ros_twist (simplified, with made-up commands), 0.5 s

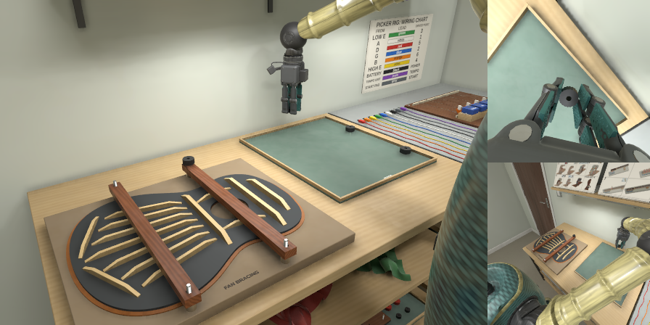R 846 -385 106, 0 -1 -100, 33 -94 1, 29. Base. Camera 63 554 501, 66 -60 -45, -68 -73 -2

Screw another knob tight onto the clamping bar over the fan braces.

twist: {linear: {x: -0.001, y: 0.151, z: 0.005}, angular: {x: 0.00, y: 0.00, z: 0.70}}
gripper: {position: 0.001}
cmd_vel: {linear: {x: 0.000, y: 0.000}, angular: {z: 0.000}}
